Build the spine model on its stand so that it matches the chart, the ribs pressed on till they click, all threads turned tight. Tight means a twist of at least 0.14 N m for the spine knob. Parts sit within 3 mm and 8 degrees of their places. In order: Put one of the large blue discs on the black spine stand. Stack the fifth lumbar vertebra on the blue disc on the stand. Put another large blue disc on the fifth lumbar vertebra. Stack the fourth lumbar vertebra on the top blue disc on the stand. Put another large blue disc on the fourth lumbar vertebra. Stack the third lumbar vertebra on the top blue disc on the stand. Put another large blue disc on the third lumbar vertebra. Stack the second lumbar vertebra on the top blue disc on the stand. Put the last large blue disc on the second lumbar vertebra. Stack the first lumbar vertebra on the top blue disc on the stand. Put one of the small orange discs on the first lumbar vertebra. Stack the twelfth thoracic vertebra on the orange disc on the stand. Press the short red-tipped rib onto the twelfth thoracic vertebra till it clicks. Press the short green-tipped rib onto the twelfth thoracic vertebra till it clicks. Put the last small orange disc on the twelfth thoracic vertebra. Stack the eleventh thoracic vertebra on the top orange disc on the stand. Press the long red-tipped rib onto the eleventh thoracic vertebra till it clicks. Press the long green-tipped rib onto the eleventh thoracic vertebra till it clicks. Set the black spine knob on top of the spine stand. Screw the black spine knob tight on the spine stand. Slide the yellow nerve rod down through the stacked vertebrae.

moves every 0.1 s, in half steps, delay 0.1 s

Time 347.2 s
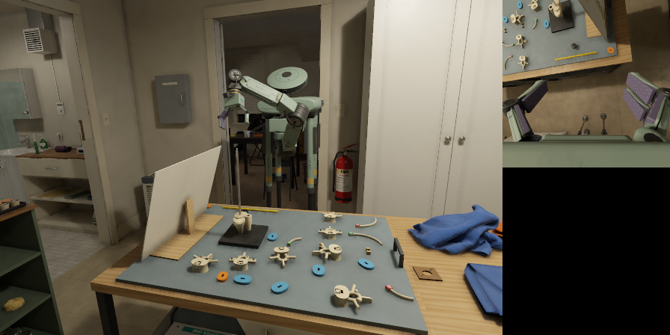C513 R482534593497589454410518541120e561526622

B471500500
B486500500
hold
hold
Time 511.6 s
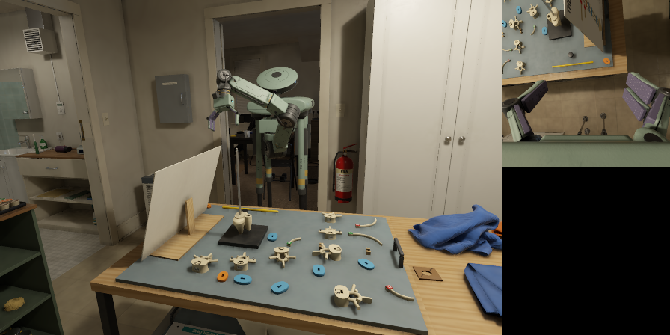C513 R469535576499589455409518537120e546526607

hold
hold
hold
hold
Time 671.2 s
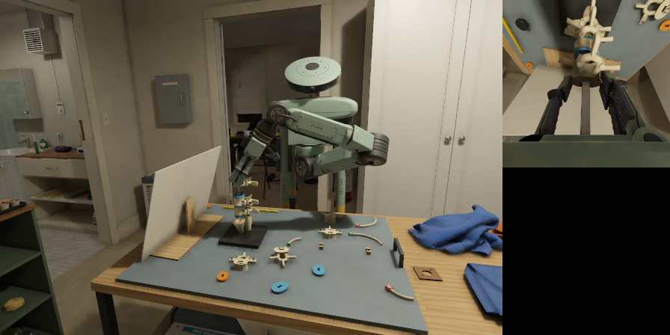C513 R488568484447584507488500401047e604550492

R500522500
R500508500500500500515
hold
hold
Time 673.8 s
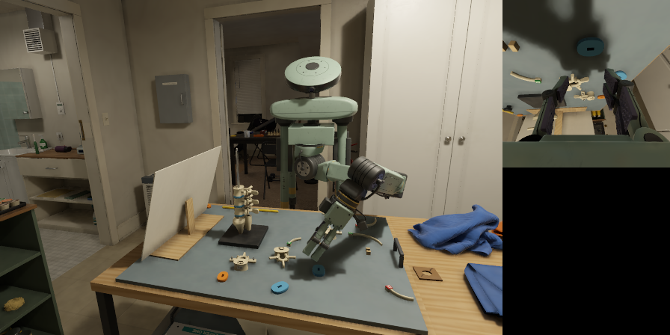C513 R542606429446584503480491402059e623583498

hold
hold
hold
R501516504
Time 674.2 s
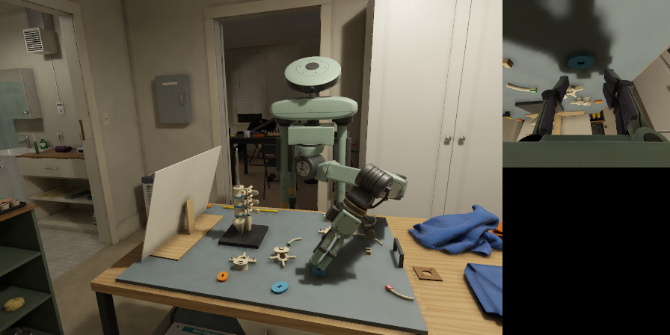C513 R543607427446584502480490403059e623584498

R501534510
R501540510499500499500
R501532504
R500520503
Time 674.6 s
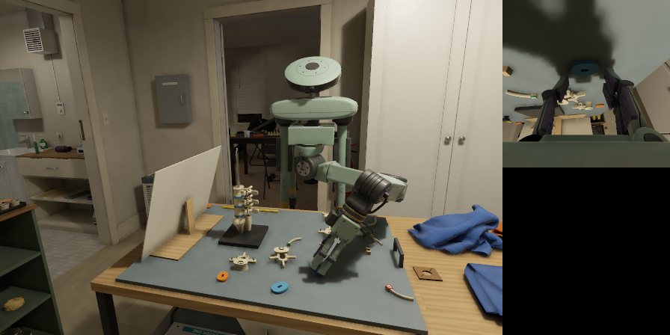C513 R544613428447585502480489403059e625587500

R501508501
hold
R500500500500500500479
hold
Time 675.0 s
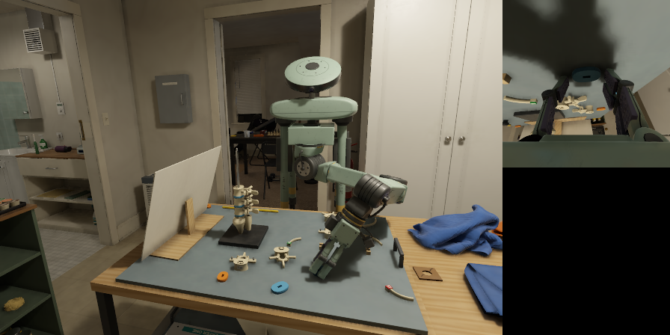C513 R544615429447585502480489403059e625588500

hold
hold
hold
hold
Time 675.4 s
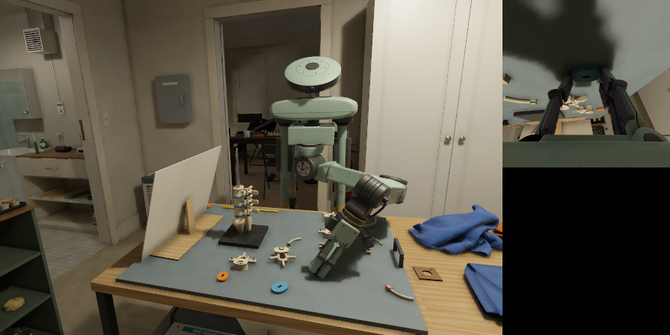C513 R544615429447585502480489403046e625588500

hold
hold
R500500500500500500490
hold
hold
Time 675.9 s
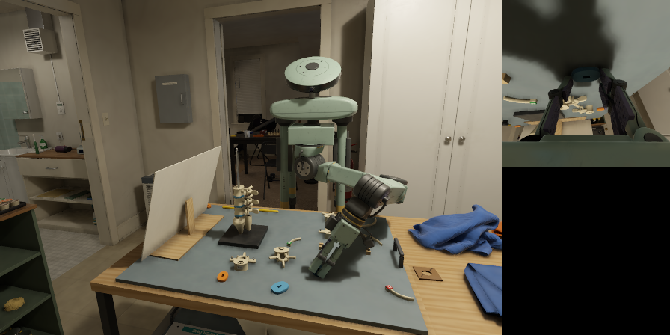C513 R544615429447585502480489403046e625588500

hold
hold
R496476504
R487450513
R473420530499502501500
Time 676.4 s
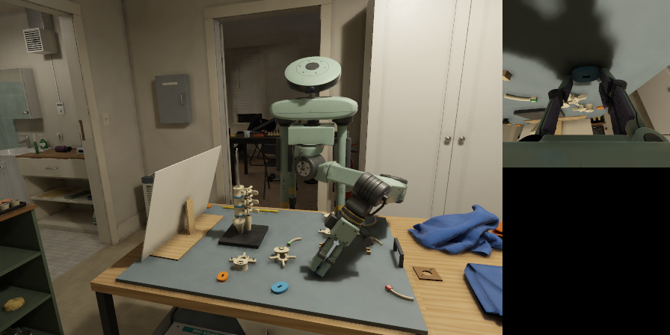C513 R543612429447584501480489403046e625587500

R459406544500504503500
R450398549500504503500
R443396556500504506500e489456491
R440398562e486458491
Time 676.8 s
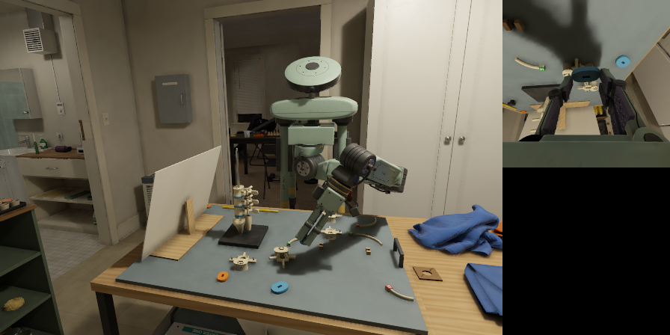C513 R533590440445584502478488403046e623576499

R439400563500504506500
R439404561499504504500
R438402562499504504500
R439406563500504506500
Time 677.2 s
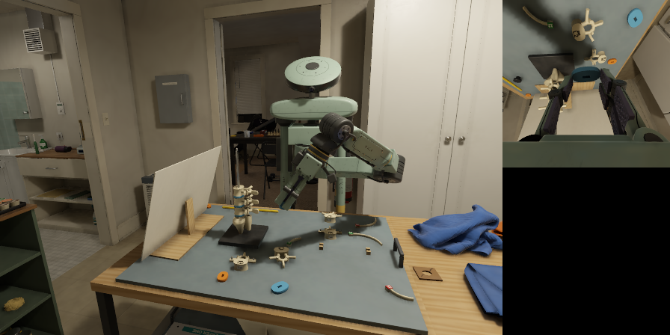C513 R522572451443582502476486404046e621568497

R436404566500504506500
R435406565499504504500
R433404566499504504500e456440493
R435408565499504504500e452442494
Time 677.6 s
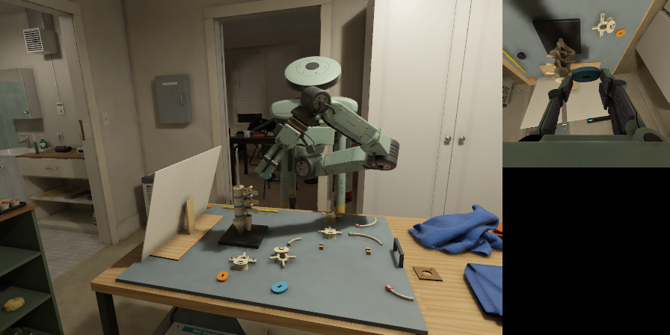C513 R509553464441581503474485405046e614555496

R433410566e446438497
R433414566500502500500
R432426565501502499500
R442462552503502492500
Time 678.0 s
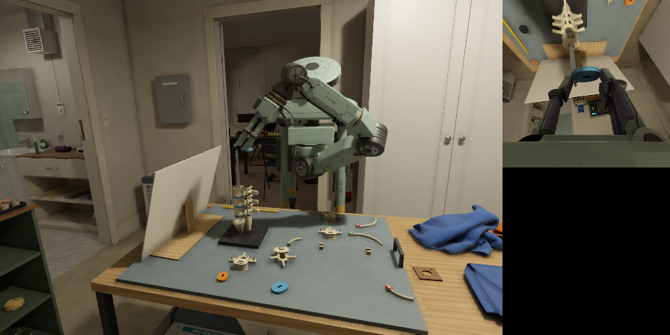C513 R495534478441581504473484405046e603541496

R456496535503500486500
R477512517503498489500
hold
hold
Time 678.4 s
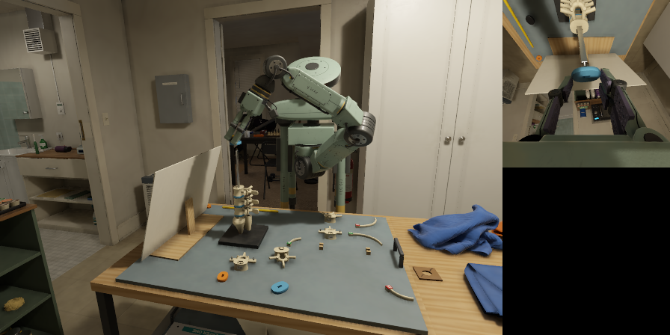C513 R487533485447585505472488405046e593532497

hold
hold
hold
R500500497
R500502497
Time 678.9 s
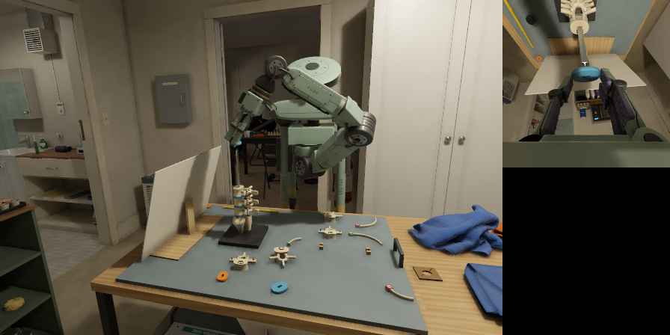C513 R488533485447585505472488405046e593532497

R499502499
hold
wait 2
R501502501
R503506500501502501500
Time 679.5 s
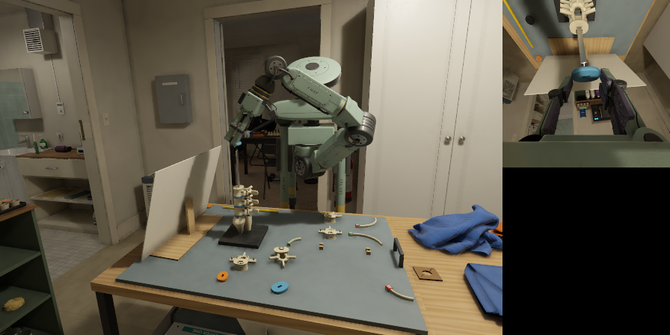C513 R488533485447585505472488405046e593532497

R503510500503502503500
R503512500
R501512501
R500508500
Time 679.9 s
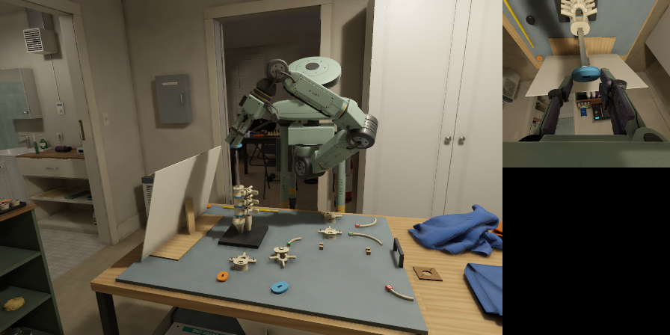C513 R488535485446584507471489405046e595534496

R500504500
R501502499
hold
R503500500
hold
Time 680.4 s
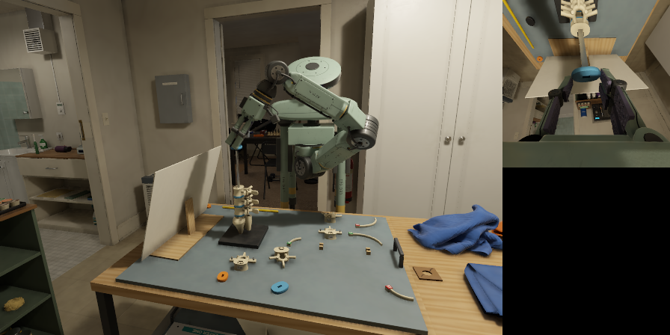C513 R488536485446584507471489405046e595535496

R500504500
R499508501
R499510501
R500512500
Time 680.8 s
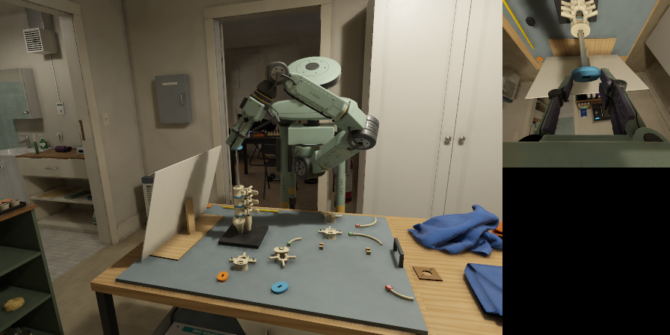C513 R488537485446584507471489405046e595535496

R500510500
R500506500
R501502499
R501502499
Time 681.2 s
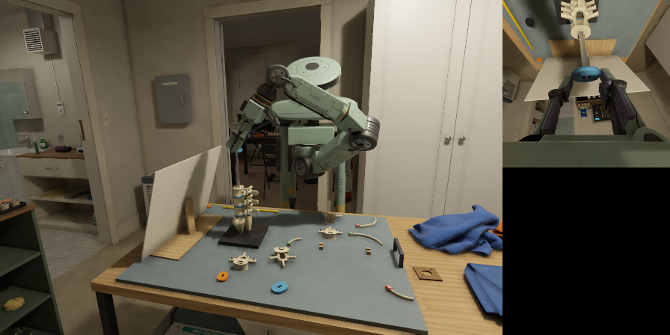C513 R488538485446584506471489405046e596536496

R499502499
hold
R497504500
R500508500
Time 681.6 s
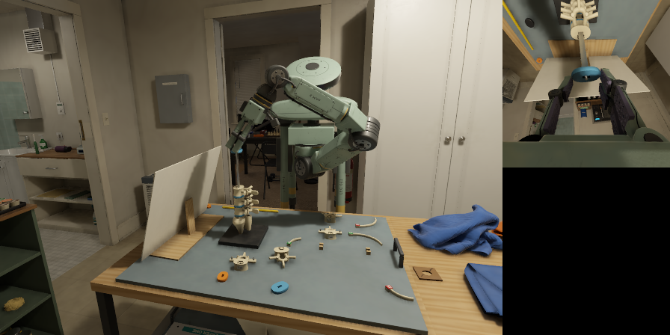C513 R488539485446584507471489405046e596536496

R501508501
hold
hold
hold
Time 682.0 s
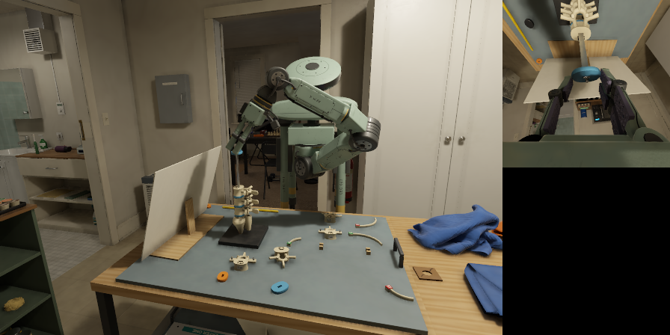C513 R488540485446584507471489405046e597536496

hold
R500520500e504514493
R500544500e511526489
R499570499
R499586499
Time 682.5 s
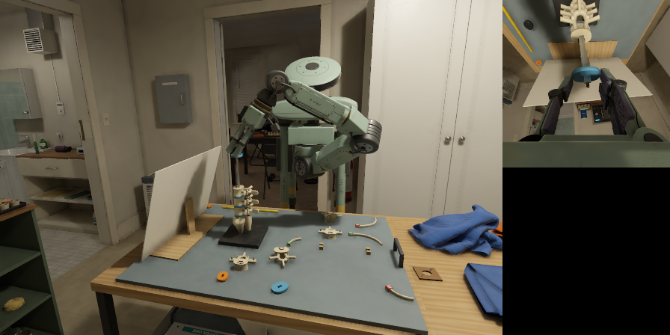C513 R488546485446584506471489405046e599541494

R500594500
R500590500
R500570500e517538492
R500552500
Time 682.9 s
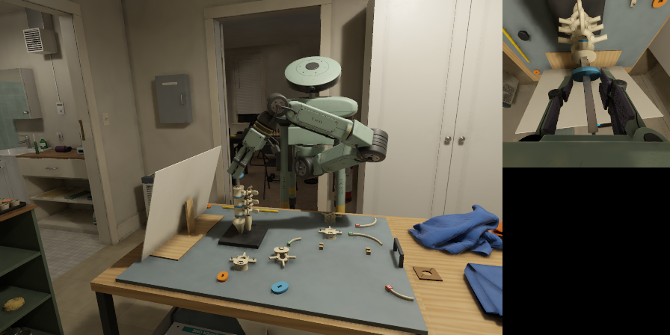C513 R488562485446584506471489405046e603547493

R500526500
R500510500500500500513
R500500500
hold
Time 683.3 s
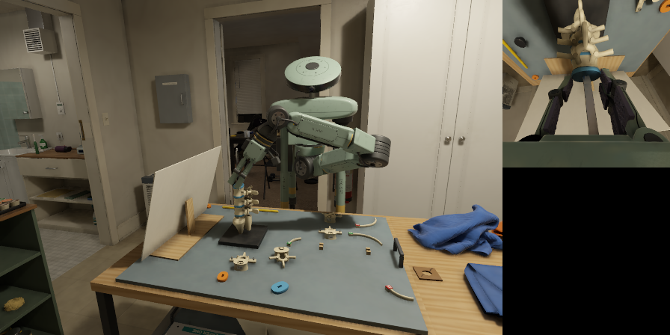C513 R488569485446584507471489405046e605551492

hold
hold
hold
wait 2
R524492496499502499500
